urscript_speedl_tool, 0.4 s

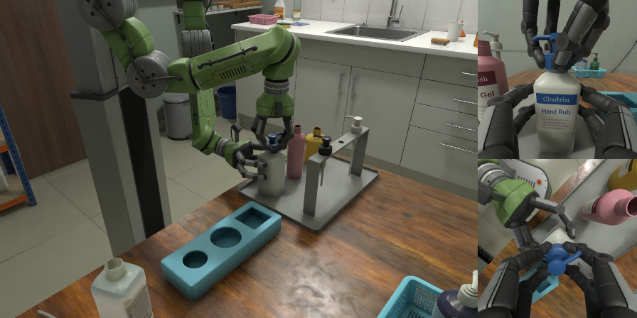R 80 410 809, -3 100 2, 100 3 9, 15, tips 19 -15 145, 18 16 145, -18 7 144, -18 -5 144. L 78 472 814, 75 0 -66, -66 0 -75, 53, tips 18 34 146, 18 -35 146, -18 -35 146, -18 34 146. Base. Camera 558, -1 48 87, 100 2 0

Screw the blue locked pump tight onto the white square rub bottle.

speedl(in_tool([-0.001, -0.001, 0.001, -0.01, 0.03, 0.60]), a=5) # right
rq_move(254) # right
set_thumb([0.000, 0.000, 0.000]) # right
set_index([0.000, 0.000, 0.000]) # right
set_middle([0.000, 0.002, 0.001]) # right
set_ring([0.000, 0.000, 0.000]) # right
speedl(in_tool([0.000, 0.000, 0.000, 0.00, 0.00, 0.00]), a=5) # left
rq_move(179) # left
set_thumb([0.000, 0.000, 0.000]) # left
set_index([0.000, 0.000, 0.000]) # left
set_middle([0.000, 0.000, 0.000]) # left
set_ring([0.000, 0.000, 0.000]) # left
set_base([0.000, 0.000, 0.000])
